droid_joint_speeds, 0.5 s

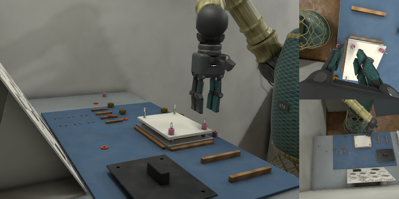R joints 142 6 54 107 -40 -60 -25, 585 138 111, 0 -1 -100, 100 7 0, 39. Torso joints 420. Base. Camera 990 931 342, -28 -93 -24, -96 28 3

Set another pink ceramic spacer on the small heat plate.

[0.18, -0.06, -0.12, 0.11, 0.19, 0.15, 0.54, 0.60, 0.000, 0.000, 0.000, 0.000]
